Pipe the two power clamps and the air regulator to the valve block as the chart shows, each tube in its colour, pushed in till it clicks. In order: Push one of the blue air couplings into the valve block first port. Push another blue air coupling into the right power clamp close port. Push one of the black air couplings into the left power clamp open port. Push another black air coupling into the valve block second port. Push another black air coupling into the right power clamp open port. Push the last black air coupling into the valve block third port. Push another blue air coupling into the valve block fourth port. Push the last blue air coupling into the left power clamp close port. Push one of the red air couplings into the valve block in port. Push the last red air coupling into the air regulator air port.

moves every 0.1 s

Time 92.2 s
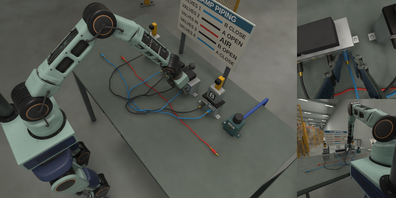C554 R545736438533591524559500420030e460610408

hold
hold
R498494499
R492481495499500501500
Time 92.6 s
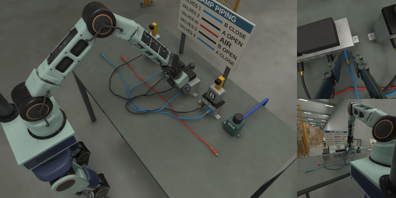C554 R545734438533591524559500420029e460610408

R483470493499498501500
R473466498500495500500
R465472508500490500500
R460485520500486500500
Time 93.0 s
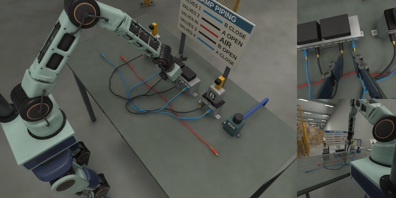C554 R532721439531591528568499427029e450597404

R457497527500483500500
R457502530500482501500
R458503530500482501500e491494501
R458503530500482500500
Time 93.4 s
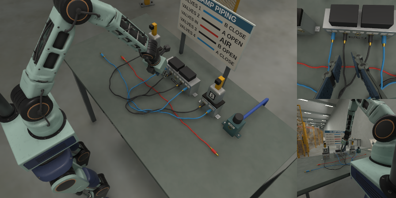C554 R513721452522591535585499447029e445593402

R458503530500482500500
R458503530500482501500
R457503530500482501500
R458503530500482500500
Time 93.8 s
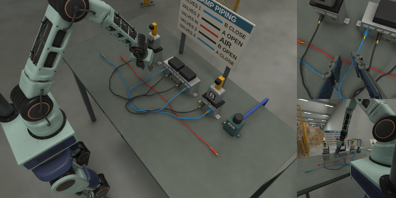C554 R495723466512591539596499472029e442591403

R457503530500482500500
R457503530501482501500
R458503530501482501500
R458503530500482501500e492504514
